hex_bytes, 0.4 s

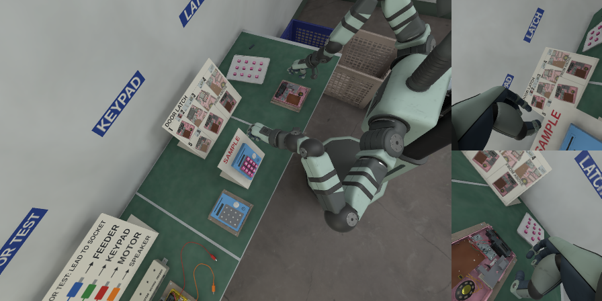R 185 993 788, -6 100 2, -87 -6 49, 17, tips 14 19 91, 14 60 92, 5 37 62, -8 34 55. L -45 809 380, -51 86 11, 66 46 -60, 11, tips 13 -23 104, 12 -56 105, 5 -36 62, -8 -34 55. Base. Camera 1093, -17 91 37, 98 19 0

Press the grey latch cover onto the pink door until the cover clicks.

80481956C6F28387FE98E7F57B98077F785780E8008008008008008007FF8047FB800800800DE9800800800800800800800800800800800800800800800
